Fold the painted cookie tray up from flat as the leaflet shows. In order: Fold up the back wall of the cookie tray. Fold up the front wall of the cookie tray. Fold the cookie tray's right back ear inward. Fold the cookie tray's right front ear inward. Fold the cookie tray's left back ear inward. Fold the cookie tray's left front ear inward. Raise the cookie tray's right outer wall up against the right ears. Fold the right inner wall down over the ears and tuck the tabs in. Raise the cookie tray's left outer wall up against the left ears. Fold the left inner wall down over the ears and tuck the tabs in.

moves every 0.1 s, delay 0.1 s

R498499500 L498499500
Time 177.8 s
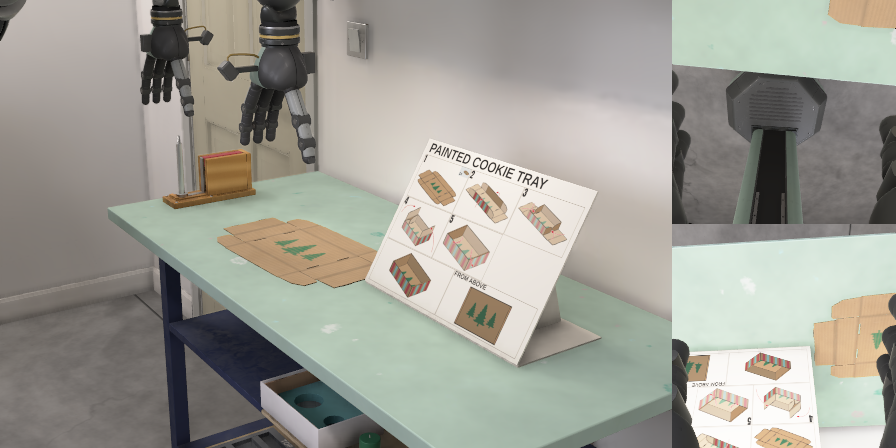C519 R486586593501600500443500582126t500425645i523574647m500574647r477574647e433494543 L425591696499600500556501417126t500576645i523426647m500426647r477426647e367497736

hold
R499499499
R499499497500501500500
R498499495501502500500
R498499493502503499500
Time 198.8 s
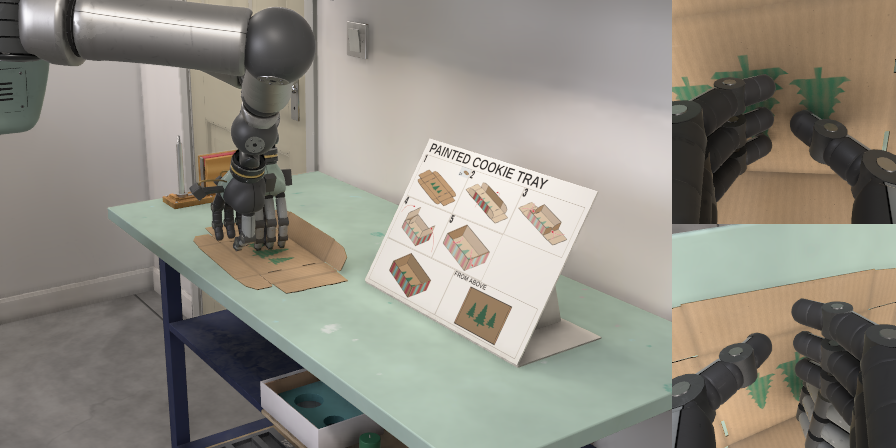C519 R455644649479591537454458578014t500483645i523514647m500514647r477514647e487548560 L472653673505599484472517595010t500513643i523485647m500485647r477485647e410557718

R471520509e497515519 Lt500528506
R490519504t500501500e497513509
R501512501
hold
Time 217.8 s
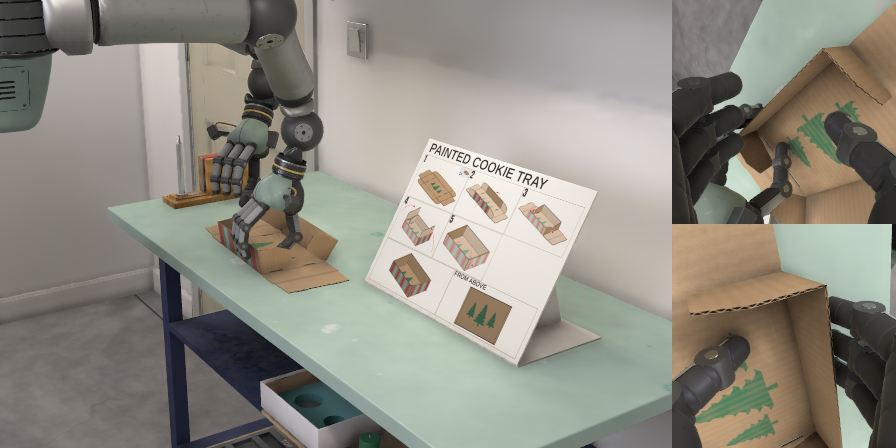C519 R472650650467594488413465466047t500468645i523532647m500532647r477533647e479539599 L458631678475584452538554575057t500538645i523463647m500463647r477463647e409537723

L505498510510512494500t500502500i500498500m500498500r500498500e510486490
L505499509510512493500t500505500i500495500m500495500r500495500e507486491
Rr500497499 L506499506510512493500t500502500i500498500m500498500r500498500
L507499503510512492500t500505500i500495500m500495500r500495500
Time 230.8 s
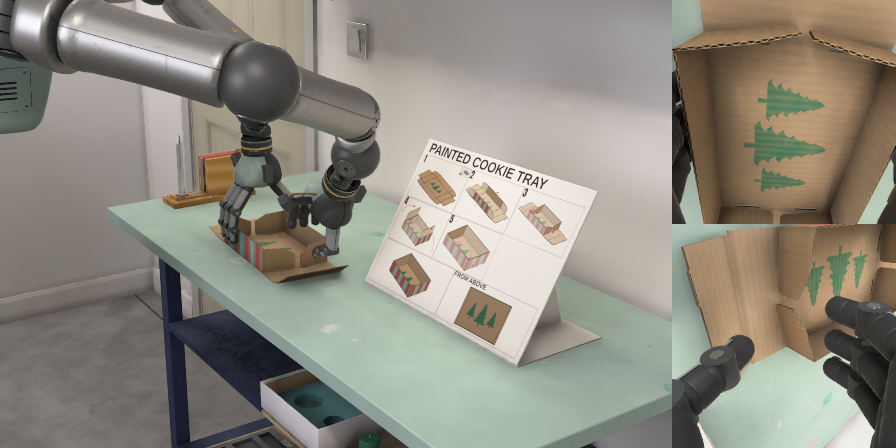C519 R497639631472581551461441571047t500470644i523535647m500535647r477534646e482551534 L468648678500600500587499549126t500583641i523437646m500436647r477435648e417534713

R504525491484500491500t500500501i500499500m500499500r500499500 Lt500494504i500503501r500500499
R502522494487499493500t500505499i500497499m500497499r500498499 Lr500501500
R501510497493500496500t500499500i500498500m500498500r500498500 Lt500494503r500501500
R500501499i500498500 Lm500504501
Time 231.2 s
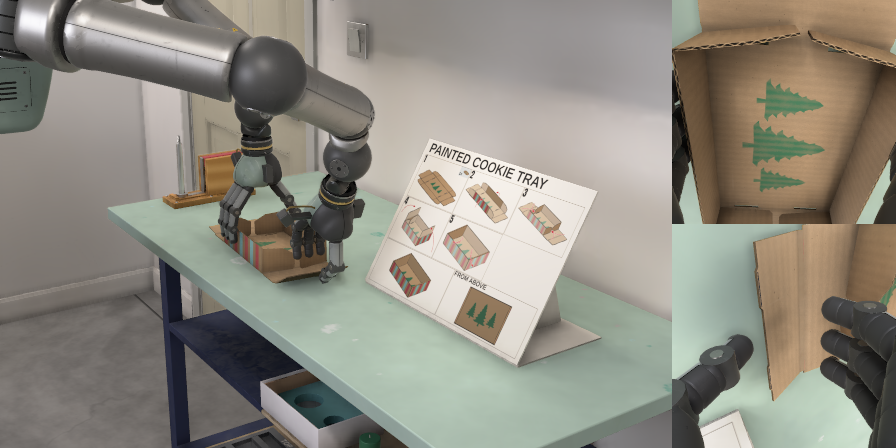C519 R499648628480591536456459580043t500471644i523532646m500532646r477532646e484551540 L468648678501600500587499549126t500583641i523436646m500435646r477434647e417534713

Lt500492504r500502501
Lr500503501
hold
Rt500499500 Li500505501m500505502
R498499502 Lt500492504i500506501m500506502r500504501
R497499502 Lt500491504
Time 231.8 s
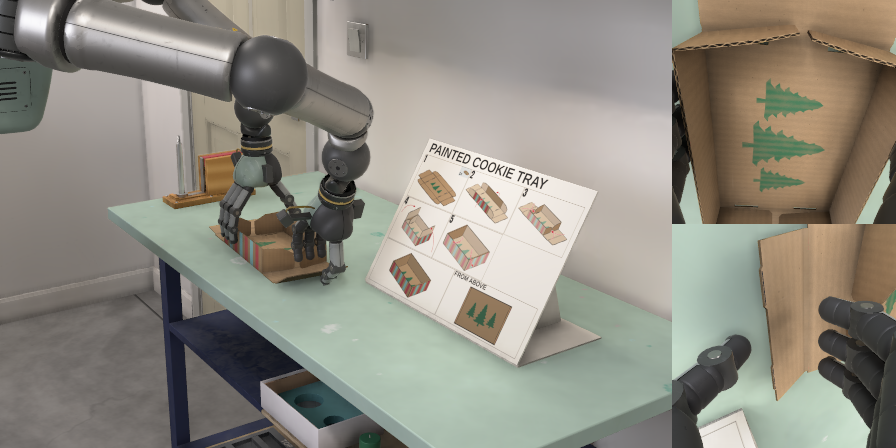C519 R499648628480591536456459580045t500468645i523531647m500531647r477531647e484551540 L468648678501600501587499549126t500583641i523436646m500435646r477434647e417534713

Lt500490504i500507501m500507501r500505501
hold
hold
R492501510 Lt500492504i500506501m500506501r500503501
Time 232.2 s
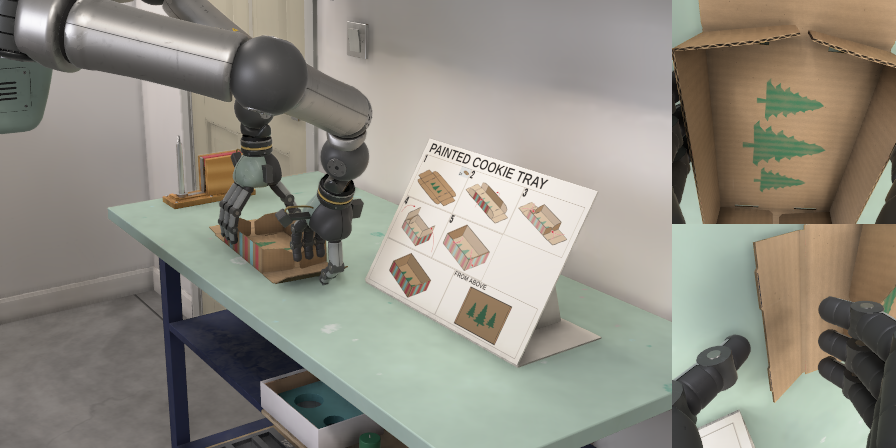C519 R498648628480591536456459580045t500468645i523531647m500531647r477531647e484552540 L468648678500600500587499549126t500582641i523436646m500436646r477435647e417534713

R485504520500501500500 Lt500493504i500505501m500505501r500502501
R482504525 Lt500494503i500504501m500504501r500501500
R485501524501501500500t500498500i500502500m500502500r500501500e502504516 Lt500495502i500502500m500503500r500501500
R490496516507500504500t500495500i500504500m500504500r500504500e500503503 L498500501500501500500t500498501i500501500m500501500
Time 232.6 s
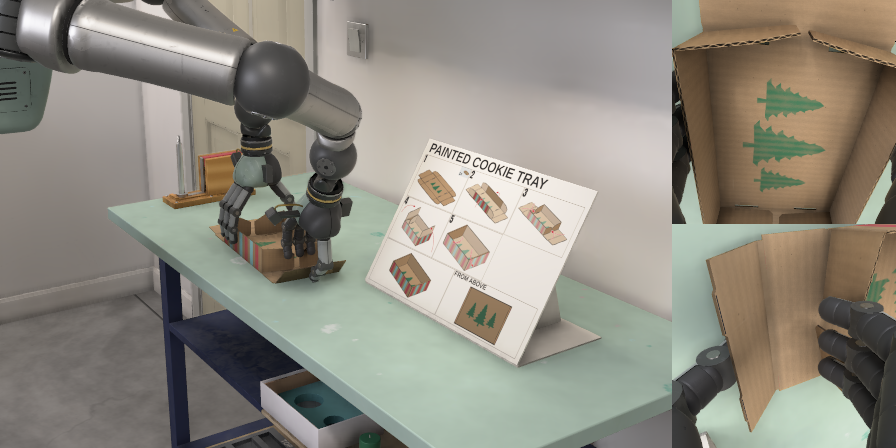C519 R493650637481591537457459580047t500467645i523531647m500531647r477529646e485554546 L468648678500600501587499549126t500583641i523436646m500435646r477434647e417534713

R494492507513500507500t500495500r500506500 L499499500499502500500t500500501i500500501m500499500r500500501
R495489500516500508500i500505500r500507500 Lt500500501i500500501r500499500
R494488498517500508500i500503500r500506500 Lt500499500
R493486498517500509500i500501500r500502500 Lt500498501i500501500r500501500
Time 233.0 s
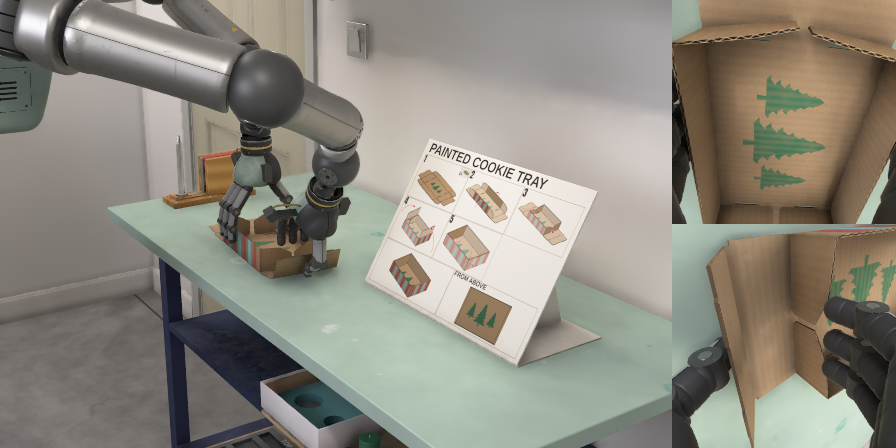C519 R490645639471578555463438569056t500461645i523535647m500534647r477535646e482557537 L468648679501600500588500547126t500585641i523434647m500433646r477433647e417534713

R492485500516500508500 L499500500m500502500r500501500
R492485502515500508500t500502500r500499500
R490486504515500508500t500503500 Lt500498501i500501500
R489488505515500508500t500504500 Lt500497501m500502501r500503501
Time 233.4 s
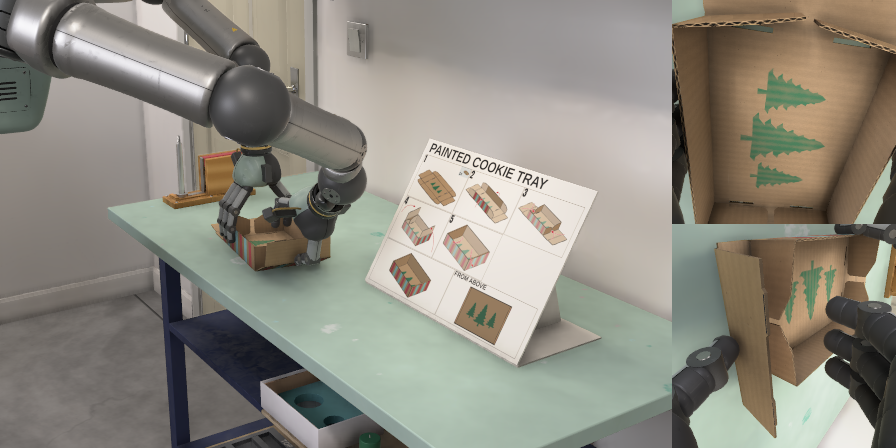C519 R487639640462560571472420553056t500460645i523535647m500535647r477536646e478560529 L468648679500600500588500547126t500585640i523435646m500434646r477432647e417534713

R489491506516500508500t500504500
R490495506516501509500t500504500 Lm500503501
R490499505515501508500 Lt500498501m500503501r500504501
R493501504509500505500t500503500
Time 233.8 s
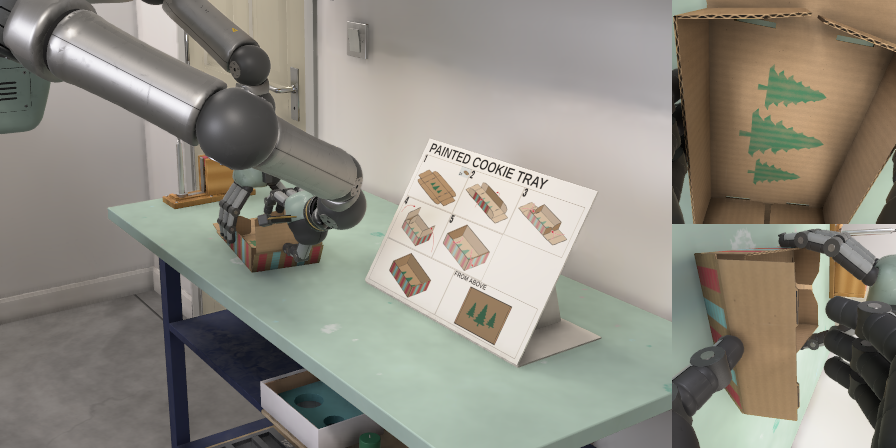C519 R483636642457537582482407533052t500464645i523535647m500535647r477535646e475567527 L468648678500600500588500547126t500583641i523435646m500434646r477432647e417534713

R496501502t500501500 L499499500m500503501r500505501
R499499501501500500500
Lm500503501
R498500501t500499500 Lt500489506r500502501
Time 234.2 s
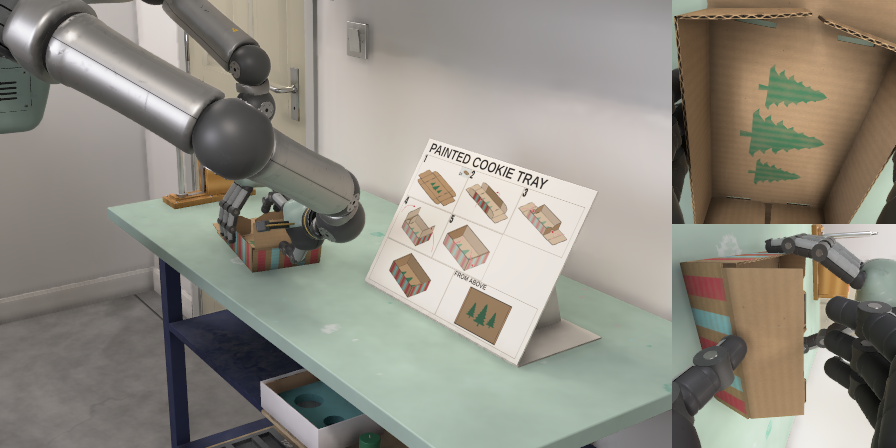C519 R483636643456534583484406530051t500465645i523535647m500535647r477535646e474569527 L468648678500600500588500547126t500584640i523435646m500434646r477433647e417534713

R494500502500503500500 Lt500486507i500503501m500504501
R490500504500505500500 L499500500t500483507i500505501m500506501r500505501
R488500504500506500500t500498500 Li500506501m500508502r500508502
R489499504500506500500 Li500507501m500509502r500509502
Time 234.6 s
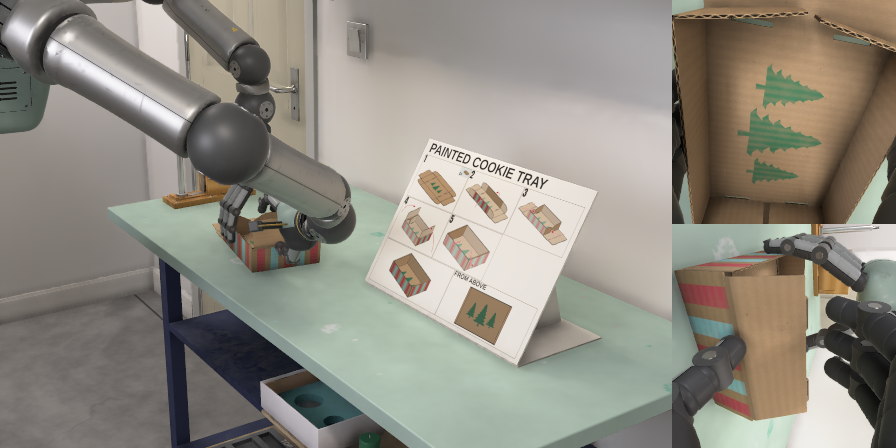C519 R480636644461534585485406531052t500465645i523535647m500535647r477535646e472570524 L468648678501600500588499547126t500580643i523435646m500433646r477430646e417534713

R492500503500504500500 Lt500487505
Rt500499500 Lt500488505m500510502
hold
R499499500
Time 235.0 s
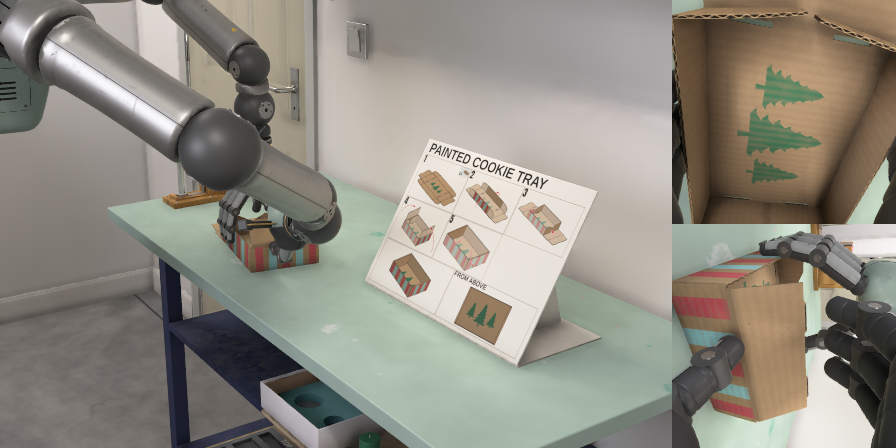C519 R478636644464534587486406531053t500464645i523535647m500535647r477535646e471571522 L468648678501600500588500547126t500580643i523435646m500433646r477431646e417534713

R499500500t500501500i500498500m500498500r500498500
R499504499501500501500t500502500i500499500r500499500
R498508499502500501500t500509499i500495500m500495500r500496500
R498509498503500501500t500514498i500493499m500493499r500493499
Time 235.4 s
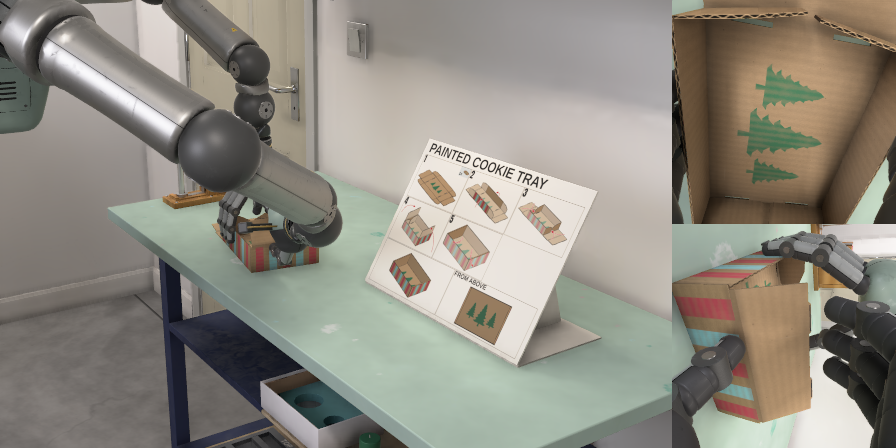C519 R478638644463533587487405530049t500466644i523534647m500533647r477534646e471572523 L468648678501600500588499547126t500580643i523435646m500433646r477431646e417534713

R499509498503500501500t500514497i500492499m500492498r500492499
R499510499503500501500t500514497i500491499m500491499r500491499 Lt500489505i500507502r500510503
R499509500t500512497i500492499m500492499r500492499
R498504502495500498500t500492503i500501501m500502501r500501501e505494504
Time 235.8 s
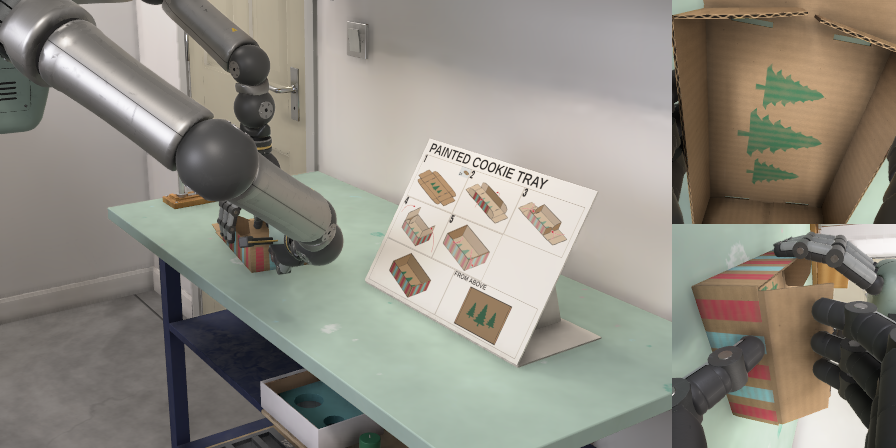C519 R478643643463529588489404526024t500481641i523524646m500523645r477525645e470575524 L468648678501600500588500547126t500581642i523436647m500434646r477431647e417534713

R497500504487500495500t500486504i500504501m500505501
R497499506484500493500t500483505
R497500506483500493500t500490502
R497500505483500493500t500497500
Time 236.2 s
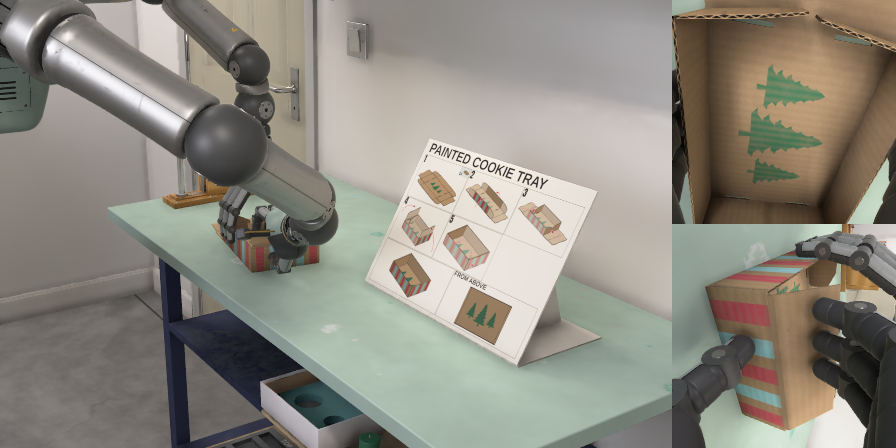C519 R477644645467550580481413546041t500468646i523527646m500527646r477527646e474569525 L468648678500600500588500547126t500581642i523436647m500434646r477432647e417534713

R497501504484500493500t500502499
R497503504484500493500r500501500
R497505505483500493500i500498500m500499500
R497506505483499494500t500502500i500499500m500499500r500499500
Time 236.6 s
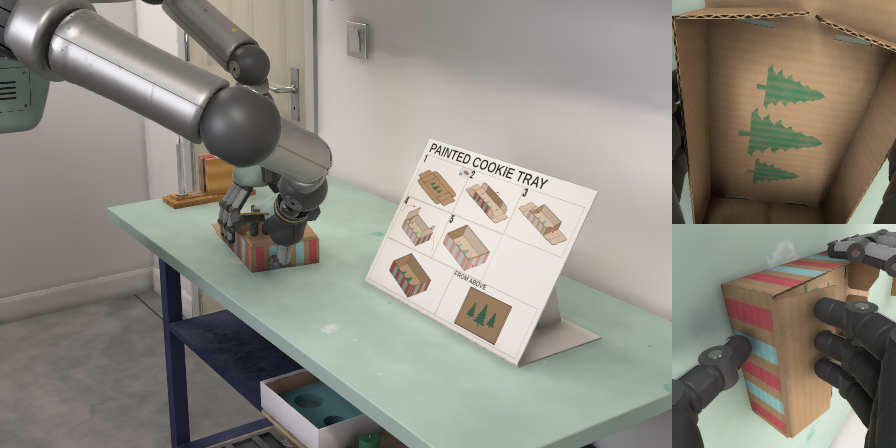C519 R477645646473570566473429565041t500469645i523528646m500528646r477528646e478564532 L468648678500600500588500547126t500581642i523436647m500434646r477432647e417534713

R498507503484499494500t500506499i500497500m500497500r500497500
R499506502485500493500
R499504501486500494500t500505499i500497500m500497500r500497500
R499503501487500495500t500504500i500497500m500497500r500497500e509491526
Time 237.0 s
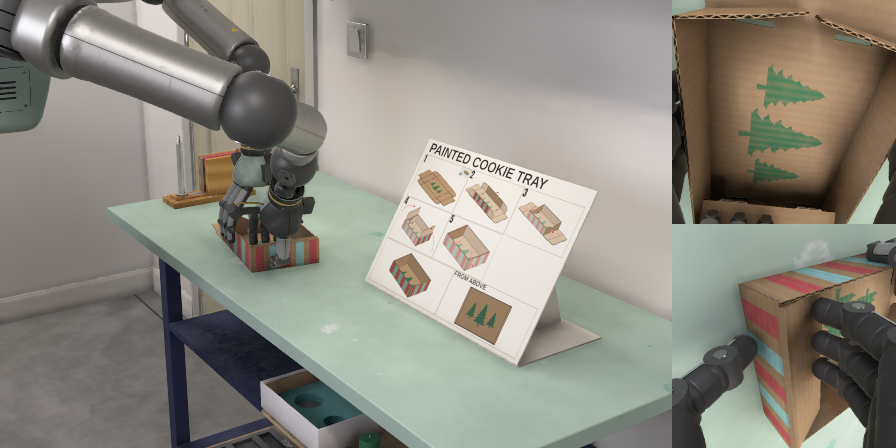C519 R477648646480585548467448579033t500474644i523525646m500525646r477526646e482562542 L468648678500600500588500547126t500581642i523436647m500434646r477432647e417534713

R499502501489500495500t500503500i500497500m500497500r500497500
R499502500490500496500t500503500i500497500m500497500r500497500
R499502500490500496500t500503500i500497500m500497500r500497500
R499502500491500496500t500503500i500497500m500497500r500497500
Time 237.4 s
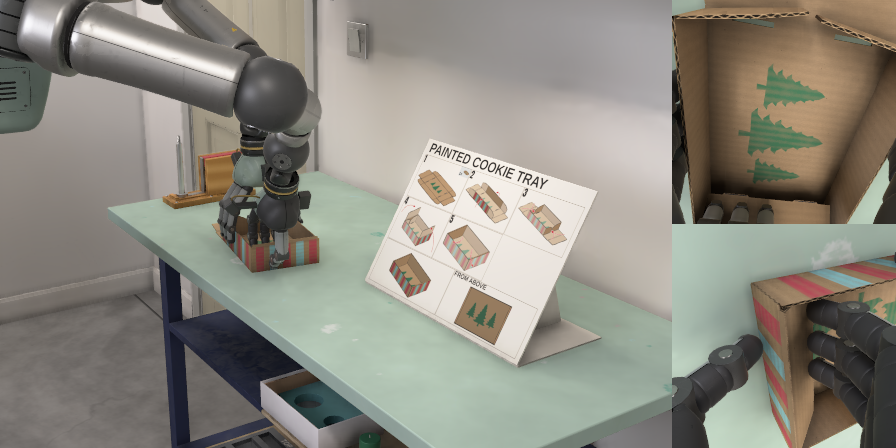C519 R477650646486593534464463586027t500477644i523522646m500522646r477523646e484559551 L468648678500600500588500547126t500581642i523436647m500434646r477432647e417534713

R499501500491500496500t500503499i500497499m500497499r500497499
R499502499491500497500t500504499i500496499m500497499r500496499
R500501499492500497500t500504499m500496499r500496499
R500501499492500496500t500504499i500497500
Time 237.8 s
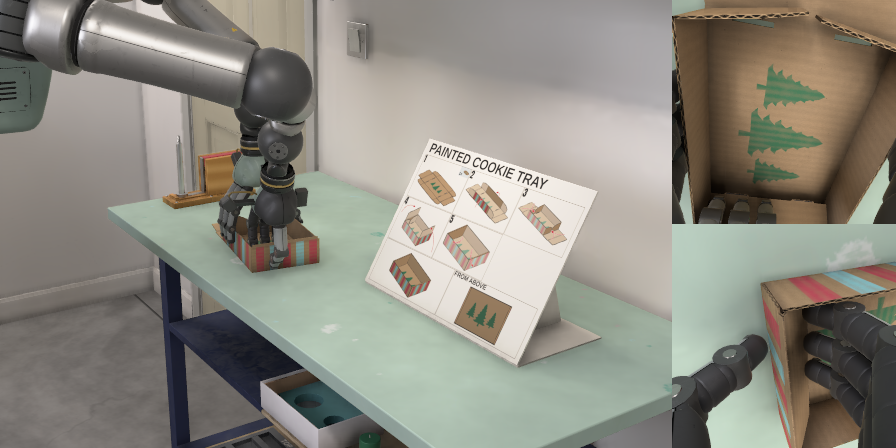C519 R477651646490597523463475589021t500481643i523520646m500520646r477520646e485557560 L468648678501600500588500547126t500581642i523436647m500434646r477432647e417534713

R499500499491500496500t500504499i500496500m500496500r500496500
R499500499490500496500t500505499m500496500r500496500
R500500499491500496500t500505498i500495499m500496499r500495499
Rt500506499i500495499m500495499r500495499
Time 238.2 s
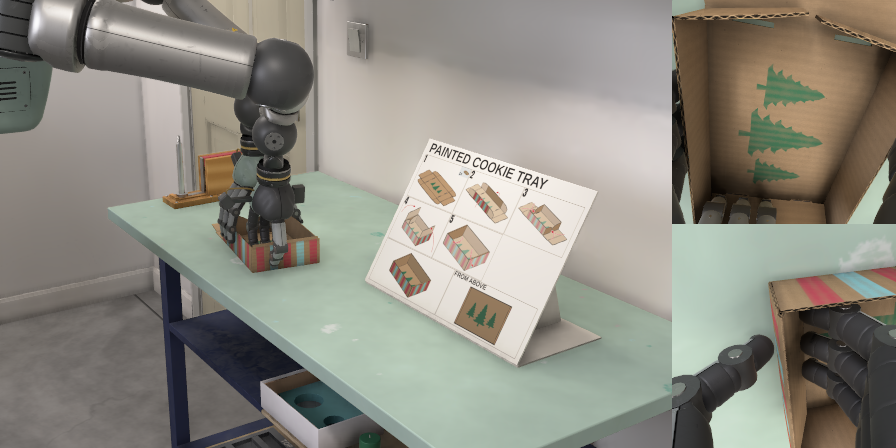C519 R477651646496599510462489592014t500485642i523517646m500517646r477518646e485556570 L468648678501600500588500547126t500581642i523436647m500434646r477432647e417534713

R499500498498500499500t500506499i500494499m500494499r500494499
Rt500505499m500494499r500494499
R500500498t500506498i500493498m500493498r500493498
Rt500507497i500492498m500492498r500492498
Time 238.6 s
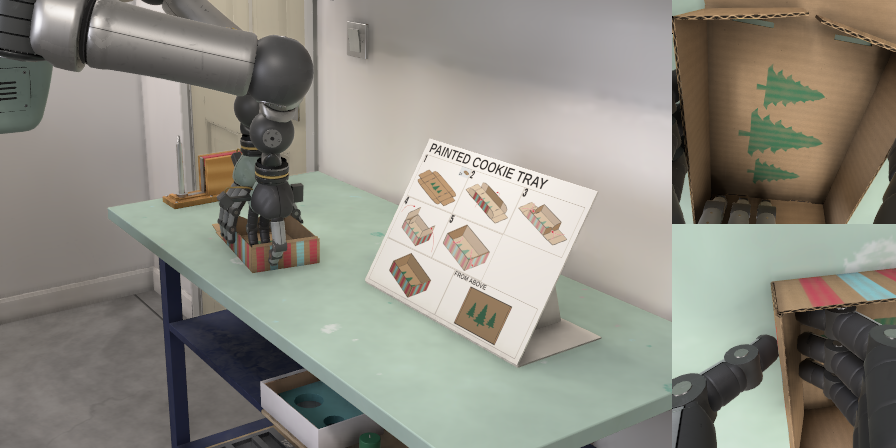C519 R477651645497600508462491592009t500489642i523515646m500515646r477515646e485555571 L468648678501600500588500547126t500581642i523436647m500434646r477432647e417534713

Rt500508497r500492498
Rt500508497i500492498m500492498r500492498
Rt500509496i500492497r500492497
Rt500510496i500491497m500491497r500491497
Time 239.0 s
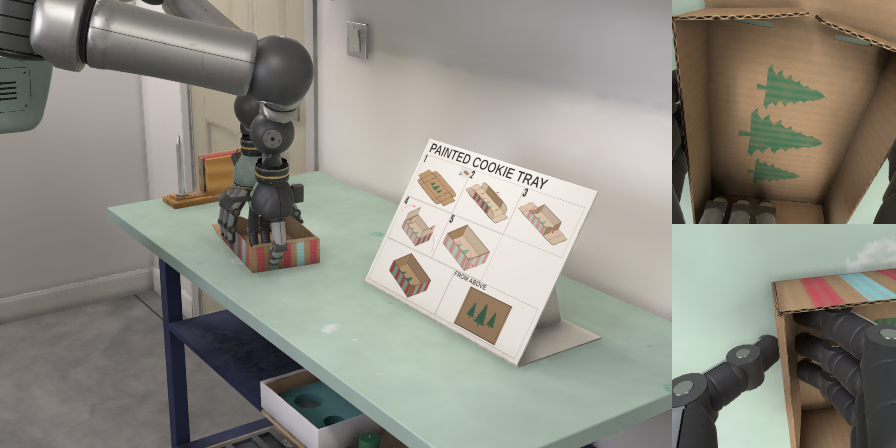C519 R477651645497600508462491592006t500490642i523513646m500513646r477514646e485555571 L468648678501600500588500547126t500581642i523436647m500434646r477432647e417534713

Rt500511496r500491497
Rt500512495i500491497m500491497r500490497
Ri500490497m500490497
R499499500t500513494i500489496m500489496r500489496
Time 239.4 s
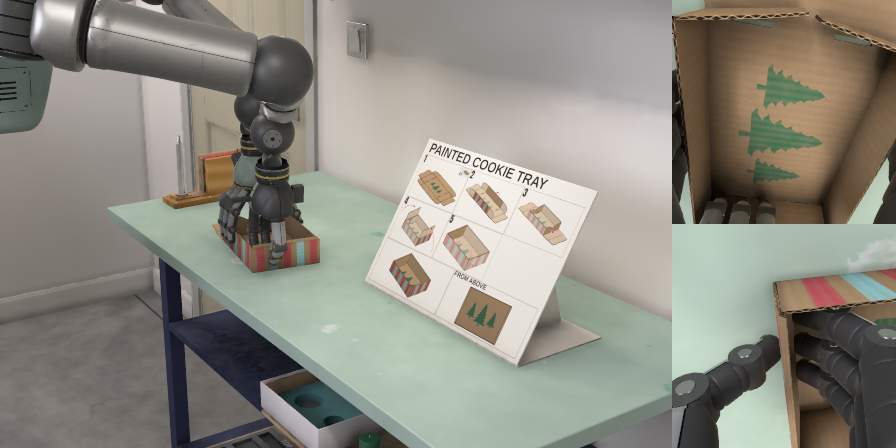C519 R477651645497600508462491592004t500491642i523512646m500512646r477513646e485555571 L468648678501600500588500547126t500581642i523436647m500434646r477432647e417534713

Rt500514494
Rt500515493i500489496m500489496r500489496
hold
Rt500516492i500488495m500488495r500488495
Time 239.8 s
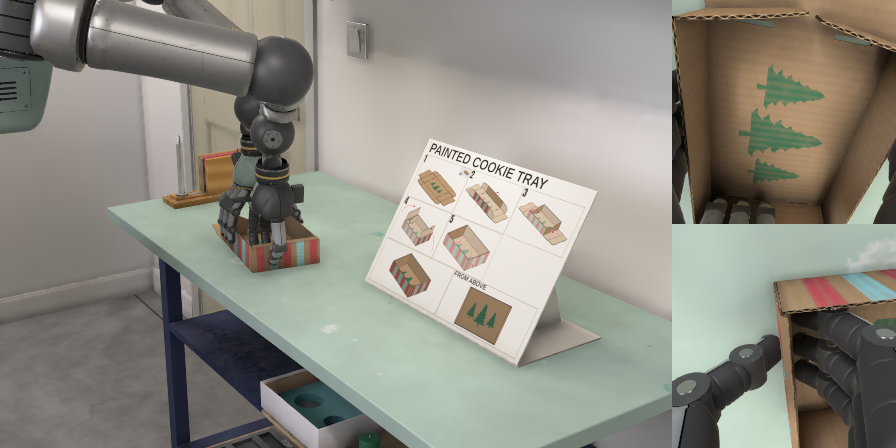C519 R477651645497600508462491592002t500491642i523511646m500511646r477511646e485555571 L468648678501600500588500547126t500581642i523436647m500434646r477432647e417534713

Rt500517492i500487495m500487495r500487495
Rt500518491
hold
Rt500519490i500487494m500487494r500487494
